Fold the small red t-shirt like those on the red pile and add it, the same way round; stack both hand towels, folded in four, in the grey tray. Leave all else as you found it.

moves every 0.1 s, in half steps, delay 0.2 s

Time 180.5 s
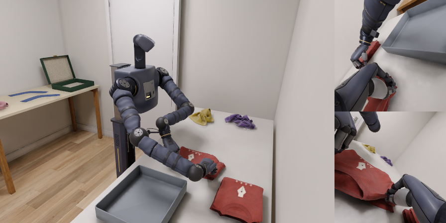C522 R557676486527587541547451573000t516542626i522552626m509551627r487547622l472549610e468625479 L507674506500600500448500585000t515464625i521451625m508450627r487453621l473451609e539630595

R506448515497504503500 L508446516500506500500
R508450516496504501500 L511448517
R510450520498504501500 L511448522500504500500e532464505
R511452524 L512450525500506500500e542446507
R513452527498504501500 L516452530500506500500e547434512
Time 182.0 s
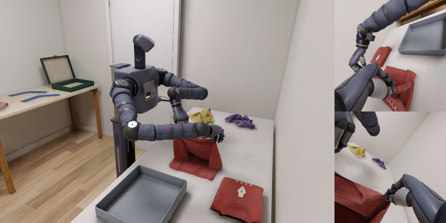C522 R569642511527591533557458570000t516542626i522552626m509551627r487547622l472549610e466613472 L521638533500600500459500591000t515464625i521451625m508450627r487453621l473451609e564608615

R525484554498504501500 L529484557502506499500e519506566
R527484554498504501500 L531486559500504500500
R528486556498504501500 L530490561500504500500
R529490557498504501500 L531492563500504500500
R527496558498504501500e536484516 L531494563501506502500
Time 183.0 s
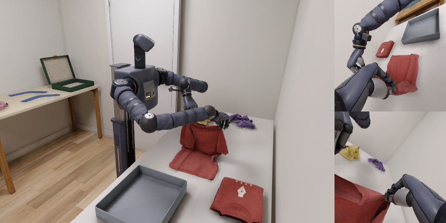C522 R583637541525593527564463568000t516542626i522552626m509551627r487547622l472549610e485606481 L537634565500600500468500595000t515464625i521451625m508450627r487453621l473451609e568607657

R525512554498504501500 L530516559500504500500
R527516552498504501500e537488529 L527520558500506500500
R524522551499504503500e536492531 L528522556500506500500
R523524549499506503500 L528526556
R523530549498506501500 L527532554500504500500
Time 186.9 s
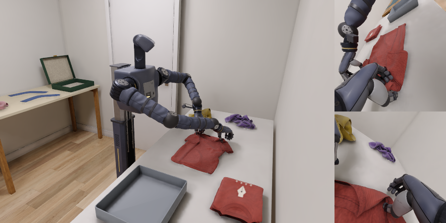C522 R603680580521597516577474559034t515523624i521571625m504571625r488571621l472572609e508619520 L559680608500600500487500599035t515478624i521428625m504429625r487429621l472426609e543603705

R501500504 L503500501
R501498504 L503500503
R501498504 L503500503
R502498506 L501500504
R503498507 L502498506
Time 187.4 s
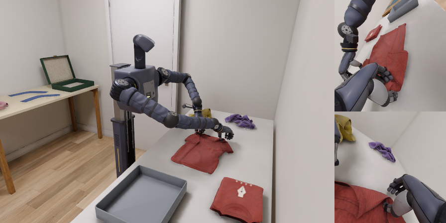C522 R603680580521597516577474559032t515523624i521570625m504570625r488571622l472573609e508619521 L559680609500600500487500599034t515478624i521429625m504429625r487428621l472426609e542603705

R503498507 L502498506
R503498507 L505500507
R503498507 L505500507
R505492509502500499500 L504494511
R508482514503500497500 L507486517
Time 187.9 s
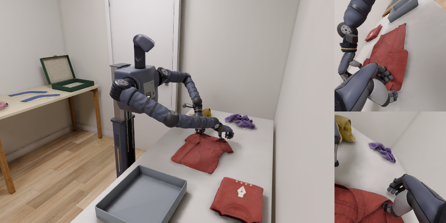C522 R604679582521597516577474559032t515523624i521570625m504570625r488571622l472573609e509619523 L560680610500600500487500599034t515478624i521429625m504429625r487428621l472426609e542602706

R507470517504500494500 L506476521
R507458517504500494500 L502466523
R499450503502502499500e507466478 L492456514500496500500
R487446488496504506500 L482448503500488500500
R474442467493506509500 L470440495500484500500
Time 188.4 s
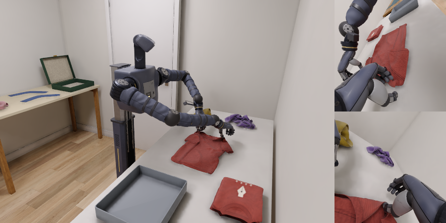C522 R606672586524595519576470558032t515523624i521570625m504570625r488571622l472573609e510615521 L561674615500600500487500599034t515478624i521429625m504428625r487428621l472426609e538596710

R463438454493508509500 L462434491500484500500
R459442445493508509500 L464440490500486500500
R458450441494508511500 L473454491500486500500
R464462441495508510500e479462446 L483476496500488500500
R469472441497508510500e477468451 L495492498
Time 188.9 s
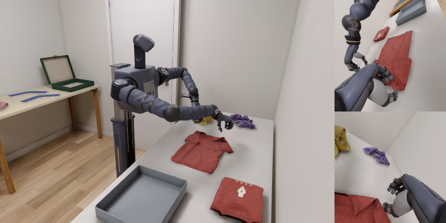C522 R597657575518598511581479554032t515523624i521570625m504570625r488571622l472573609e507603505 L553658614500600499473501596034t515478624i521429625m504428625r487428621l472426609e534590714

R470478441497510508500e470476451
R470480439496510506500e472478455 L500500500
R467482438497510508500
R467482438498510507500
R466484436498510507500
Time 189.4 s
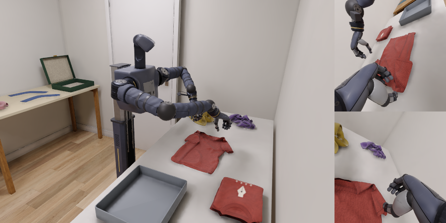C522 R588650559512599506587487547032t515523624i521570625m504570625r488571622l472573609e499596492 L552657613500600499470501595034t515478624i521429625m504428625r487428621l472426609e534589714

R466484434496508506500
R466486434496508506500
R465488432497510508500e460482464 L500500500
R464492430498510507500e458480465
R463494426498510507500
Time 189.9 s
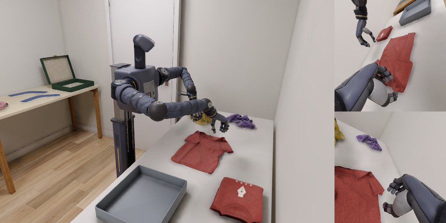C522 R579646541506600503592493540032t515523624i521570625m504570625r488571622l472573609e488592481 L552656613500600499470501595034t515478624i521429625m504428625r487428621l472426609e534589714

R462494425497510508500
R462496425496510506500
R473498446498506505500
hold
R499500498
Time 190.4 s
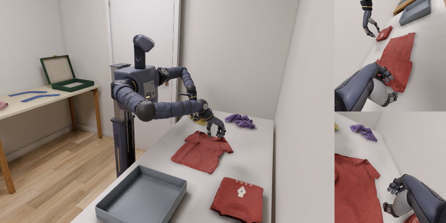C522 R569644521501600500595499531032t515523624i521570625m504570625r488571622l472573609e476590472 L552656613500600499470501595034t515478624i521429625m504428625r487428621l472426609e534590714

R501500502
hold
L507502484504508500500
L518506463507520502500
L526512451509528501500e560544449
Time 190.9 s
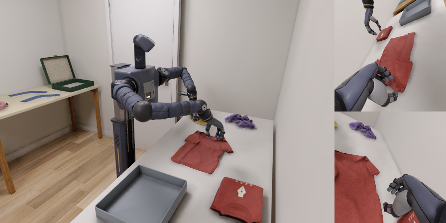C522 R568644520500600500595500531032t515523624i521570625m504570625r488571622l472573609e476590472 L552657613500600500470500595034t515478624i521429625m504428625r487428621l472426609e535591713

L528514451511528500500
L529516454511528500500
L528518457509528501500
L528520457508528499500
L531522458508528499500
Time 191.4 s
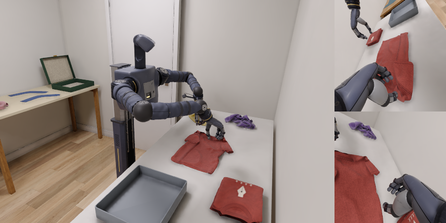C522 R568644520500600500595500531032t515523624i521570625m504570625r488571622l472573609e476589472 L559660601500600509495491599034t515478624i521429625m504428625r487428621l472426609e550602698

L534524461509528501500
L535524463509526501500
L537526462510526498500
L541530463509524496500
L540532465507524497500
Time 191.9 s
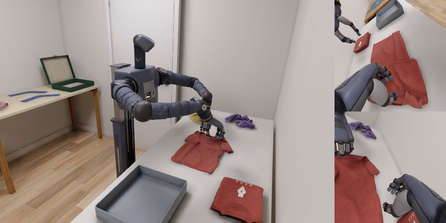C522 R568644520500600500595500531032t515523624i521570625m504570625r488571622l472573609e476589472 L568666591503599517520483596034t515478624i521429625m504428625r487428621l472426609e560609681

L534536472507522497500
L521536483505516496500
L509534495
L501528504
L500524506500500500500
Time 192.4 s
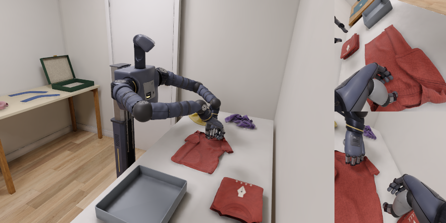C522 R568644520500600500595500531032t515523624i521570625m504570625r488571622l472573609e476589472 L577676584509597522537476590034t515478624i521429625m504428625r487428621l472426609e563614669

L504514511
L508506516
L515500528
L520498540e496484527
L525498548
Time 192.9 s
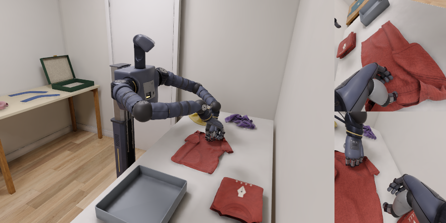C522 R568644520500600500595500531032t515523624i521570625m504570625r488571622l472573609e476589472 L578680587509597522537476590034t515478624i521429625m504428625r487428621l472426609e562615672

L527500554
L527502554
L527500554
L527500552
L527500552
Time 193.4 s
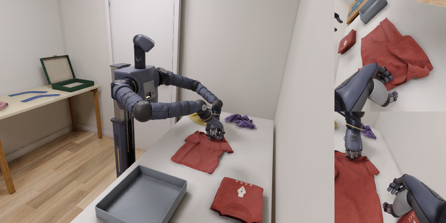C522 R568644520500600500595500531032t515523624i521570625m504570625r488571622l472573609e476589472 L585680600509597522537476590034t515478624i521429625m504428625r487428621l472426609e559611680

L529500553
L530500555
L527502554
L523502549
L520500540
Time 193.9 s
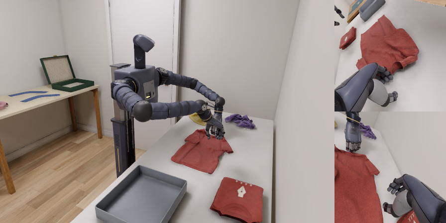C522 R568644520500600500595500531032t515523624i521570625m504570625r488571622l472573609e476589472 L593680615509597522537476590034t515478624i521429625m504428625r487428621l472426609e556609687

L515498527
L499482515494492502500
L482456509487484505500
L466440507482478505500
L455434505481476505500
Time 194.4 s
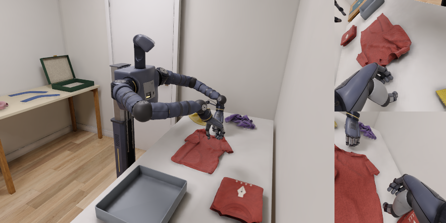C522 R568644520500600500595500531032t515523624i521570625m504570625r488571622l472573609e476589472 L595678622507598519534479592034t515478624i521429625m504428625r487428621l472426609e553606693

L449450501485480506500
L450474494491486504500
L450492487494488502500
L447494484496488501500
L441496480496488501500
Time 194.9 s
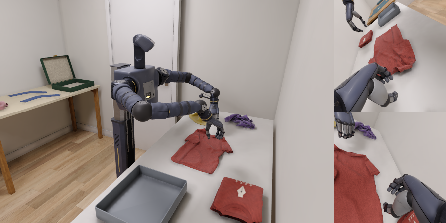C522 R568644520500600500595500531032t515523624i521570625m504570625r488571622l472573609e476589472 L583665622502600507518493598034t515478624i521429625m504428625r487428621l472426609e544599705

L439494476496488500500
L437496471496488500500
L433496466496488501500
L431498460496488501500
L429498457496490500500e507502495
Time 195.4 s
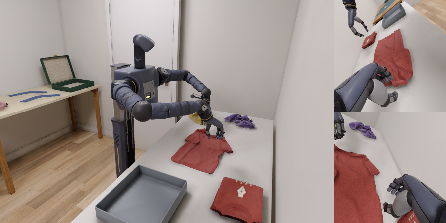C522 R568644520500600500595500531032t515523624i521570625m504570625r488571622l472573609e476589472 L567664615501600504507496600034t515478624i521429625m504428625r487428621l472426609e541597708

L424498454496490500500
L423496451496488501500
L442500462496490501500
hold
L497500499
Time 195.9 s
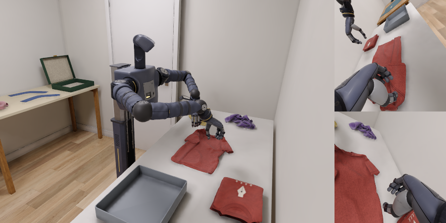C522 R568644520500600500595500531032t515523624i521570625m504570625r488571622l472573609e476589472 L547664603500600500497500600034t515478624i521429625m504428625r487428621l472426609e544600705

hold
L500500500
L477510492501498502500
L447524480501496502500
L432530475500494500500
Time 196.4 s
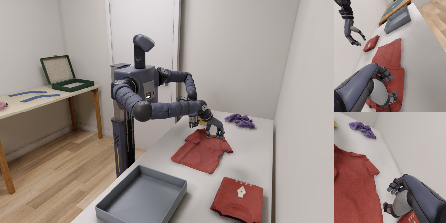C522 R568644520500600500595500531032t515523624i521570625m504570625r488571622l472573609e476589472 L546664602500600500495500600034t515478624i521429625m504428625r487428621l472426609e544602704

L435530476499492498500
L450530481500492500500
L463530487500492500500
L476530492500494500500
L486530497
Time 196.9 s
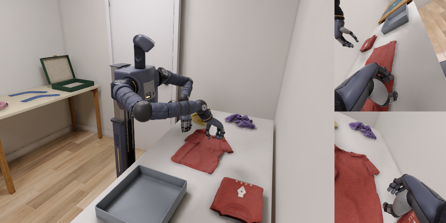C522 R568644520500600500595500531032t515523624i521570625m504570625r488571622l472573609e476589472 L530672596500600500489500599034t515478624i521429625m504428625r487428621l472426609e546614698

L494532500
L496530500
L496526500
L496518501
L504510499
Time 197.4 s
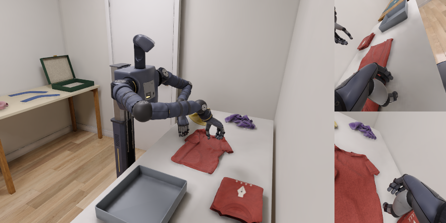C522 R568644520500600500595500531032t515523624i521570625m504570625r488571622l472573609e476589472 L527680595500600500487500599034t515478624i521429625m504428625r487428621l472426609e544619697

L512502493
L520496490
L525494486
L527494485
L527490485
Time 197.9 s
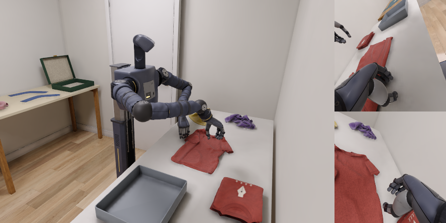C522 R568644520500600500595500531032t515523624i521570625m504570625r488571622l472573609e476589472 L530682594500600500487500599034t515478624i521429625m504428625r487428621l472426609e545619695

L525488488
L527490487
L528494485500492500500
L532496483500484500500
L536500482500478500500
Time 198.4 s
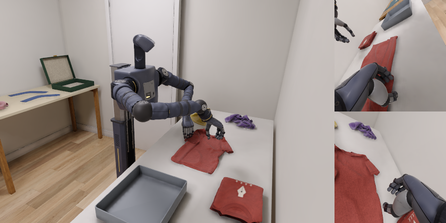C522 R568644520500600500595500531032t515523624i521570625m504570625r488571622l472573609e476589472 L538679590500600500485500599034t515478624i521429625m504428625r487428621l472426609e548619692

L538500481500476500500
L540500480500476500500
L541500480499476498500e508510477
L543500479499476498500
L543500479500478500500
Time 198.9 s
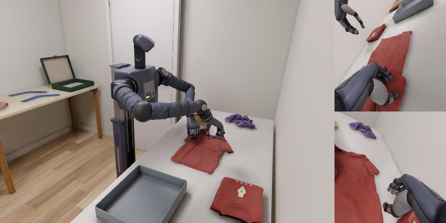C522 R568644520500600500595500531032t515523624i521570625m504570625r488571622l472573609e476589472 L547679585499600500466500594034t515478624i521429625m504428625r487428621l472426609e550622687

L543500479500478500500
L543500479500478500500
L543502477500480500500
L545502478501482497500
L547500477499484498500
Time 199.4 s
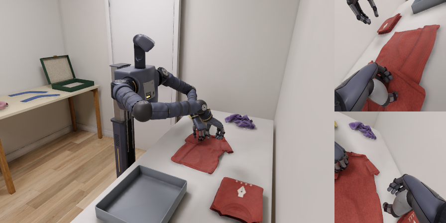C522 R568644520500600500595500531032t515523624i521570625m504570625r488571622l472573609e476589472 L559679580499600500447500585034t515478624i521429625m504428625r487428621l472426609e552626680

L548502475500486500500
L548502475500486500500
L546502476500486500500
L543502479500486500500
L540502480499486498500e511500472
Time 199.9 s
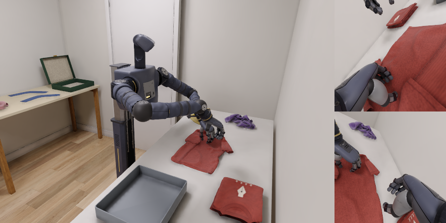C522 R568644520500600500595500531032t515523624i521570625m504570625r488571622l472573609e476589472 L572680573499600500436500577034t515478624i521429625m504428625r487428621l472426609e554629672

L531500486499486498500e508500477
L522500489500488500500
L516496496503500501500
L511492502504518500500
L509486507505530502500
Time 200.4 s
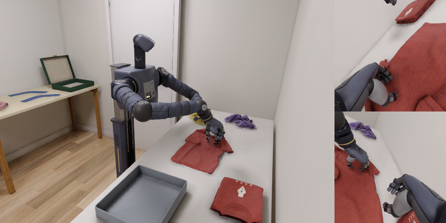C522 R568644520500600500595500531032t515523624i521570625m504570625r488571622l472573609e476589472 L581680569499600500427499569034t515478624i521429625m504428625r487428621l472426609e556629667

L509480512506534504500
L513476516508534503500
L514474518508532503500
L514474520506532504500
L512474521506532504500
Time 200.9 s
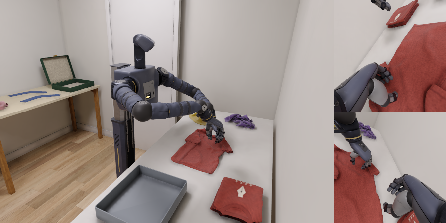C522 R568644520500600500595500531032t515523624i521570625m504570625r488571622l472573609e476589472 L584676572498600507449493586034t515478624i521429625m504428625r487428621l472426609e560621670

L512478521506532504500
L512484521506532504500
L508492514503524503500
hold
L501500502
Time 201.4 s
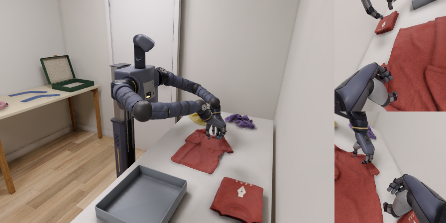C522 R568644520500600500595500531032t515523624i521570625m504570625r488571622l472573609e476589472 L587670578497599513476487596034t515478624i521429625m504428625r487428621l472426609e562615671

hold
hold
L501502508502510499500
L505502518506524500500
L504502526506530500500
L499504530506532500500
